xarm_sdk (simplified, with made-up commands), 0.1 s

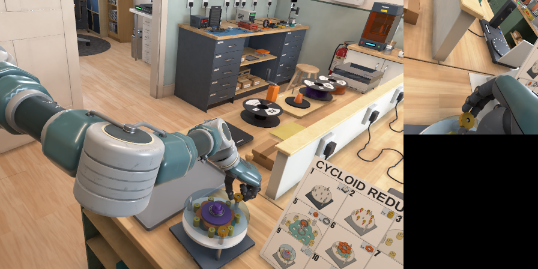R 500 -461 122, 0 0 -100, 84 -55 0, 21, tips 15 28 125, 24 64 126, 7 64 126, -10 40 65, -21 39 60. Base. Camera -46 -775 659, 65 56 -51, 70 -70 12
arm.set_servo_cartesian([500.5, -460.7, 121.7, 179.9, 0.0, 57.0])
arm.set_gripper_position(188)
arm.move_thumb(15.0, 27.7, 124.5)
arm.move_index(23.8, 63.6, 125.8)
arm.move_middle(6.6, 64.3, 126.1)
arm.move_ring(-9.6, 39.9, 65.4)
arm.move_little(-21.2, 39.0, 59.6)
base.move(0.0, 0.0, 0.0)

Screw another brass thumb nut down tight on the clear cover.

arm.set_servo_cartesian([501.0, -460.4, 121.4, 179.9, 0.0, 43.4])
arm.set_gripper_position(29)
arm.move_thumb(17.0, 46.4, 118.5)
arm.move_index(22.3, 52.0, 122.3)
arm.move_middle(5.6, 54.7, 121.5)
arm.move_ring(-9.6, 39.9, 62.5)
arm.move_little(-20.7, 39.0, 56.6)
base.move(-0.1, 0.1, 0.0)
